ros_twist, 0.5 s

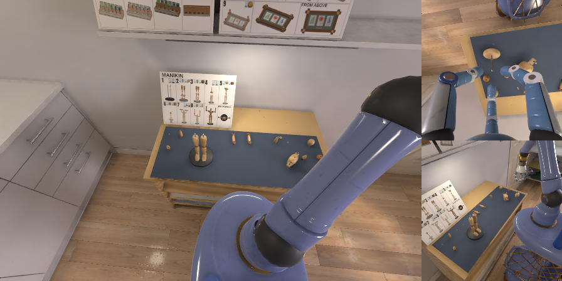R 374 -342 182, 0 0 -100, 61 79 0, 38, tips 0 -27 146, 23 13 146, -23 14 147. Base. Camera 12 157 790, 57 5 -82, 9 -100 0

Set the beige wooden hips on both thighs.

twist: {linear: {x: -0.002, y: 0.001, z: -0.105}, angular: {x: 0.00, y: 0.00, z: 0.00}}
gripper: {position: 0.021}
thumb: {thumb_x: 0.000, thumb_y: 0.004, thumb_z: -0.003}
index: {index_x: -0.004, index_y: -0.002, index_z: -0.003}
middle: {middle_x: 0.003, middle_y: -0.002, middle_z: -0.002}
cmd_vel: {linear: {x: 0.000, y: 0.000}, angular: {z: 0.000}}
